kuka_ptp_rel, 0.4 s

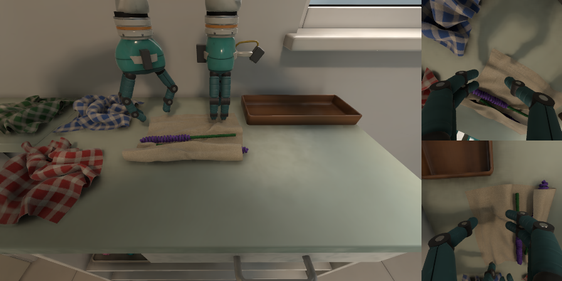R joints 87 22 -80 59 88 -80 -125, 534 -19 852, -2 0 -100, -100 1 2, 48, tips 0 -33 146, 12 32 147, -12 32 147. L joints 90 40 -92 74 -83 72 -6, 524 137 850, -4 2 -100, 55 -84 -4, 45, tips 0 31 145, 12 -31 147, -12 -30 147. Torso joints 486. Base. Head 0 42. Camera 192 0 1049, 74 0 -67, 0 -100 0

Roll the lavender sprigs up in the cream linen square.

R: PTP_REL {A1 -0.31, A2 1.78, A3 0.72, A4 5.31, A5 1.19, A6 -2.12, A7 3.28}
R: GRIP(55.7)
R: SET_thumb({thumb_x 0.0, thumb_y -2.7, thumb_z 0.0})
R: SET_index({index_x 0.0, index_y 2.5, index_z 0.0})
R: SET_middle({middle_x 0.0, middle_y 2.6, middle_z -0.1})
L: PTP_REL {A1 0.93, A2 0.91, A3 -0.33, A4 4.08, A5 1.31, A6 1.32, A7 17.41}
L: GRIP(53.1)
L: SET_thumb({thumb_x 0.0, thumb_y 2.1, thumb_z 0.0})
L: SET_index({index_x 0.0, index_y -3.6, index_z 0.0})
L: SET_middle({middle_x 0.0, middle_y -3.7, middle_z 0.0})
